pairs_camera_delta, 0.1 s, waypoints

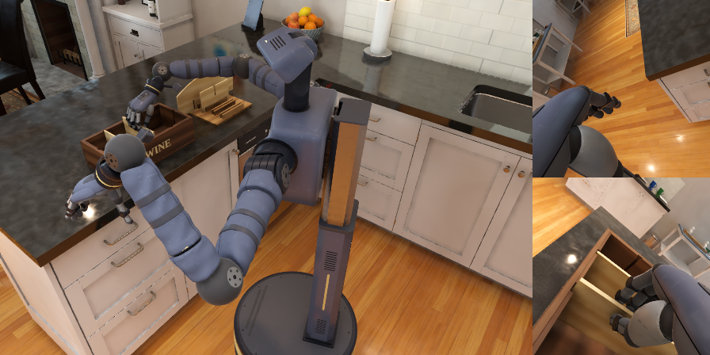R -461 -184 1570, -13 87 48, -59 33 -74, 0, tips 16 44 123, 23 59 124, 3 59 126, -12 65 122, -27 67 109. L -358 81 932, -1 79 62, 96 18 -22, 96, tips 15 12 123, 21 -106 124, 4 -106 125, -13 -107 122, -28 -104 102. Base. Camera 1860, 1 -79 -62

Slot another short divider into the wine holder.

R: position x=+0 y=+12 z=+9 rotation rx=+0.0 ry=-0.4 rz=-0.2 grip=-1 thumb thumb_x=+1 thumb_y=+21 thumb_z=-10 index index_x=-1 index_y=-11 index_z=-4 middle middle_x=+1 middle_y=-9 middle_z=-4 ring ring_x=+0 ring_y=+0 ring_z=+0 little little_x=+0 little_y=+0 little_z=+0 | L: position x=+0 y=+0 z=+0 | base forward=+0 left=+0 turn_left=-0.1
